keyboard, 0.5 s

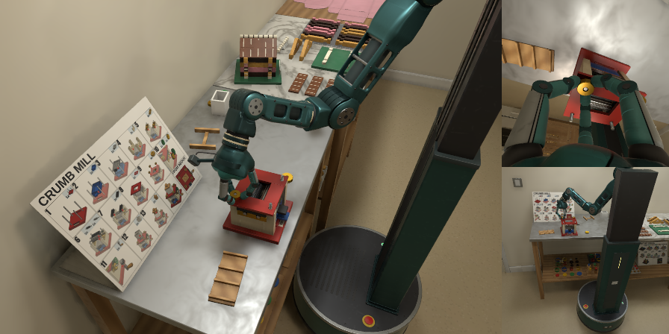R -42 708 641, 1 100 0, 50 -1 87, 21, tips 0 -18 152, 16 9 152, -16 9 152. Base. Camera 1700, 0 69 72, 100 0 0

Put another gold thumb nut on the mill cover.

> s1 e2 z3 thumb 0 -13 6 index 15 9 7 middle -14 9 6
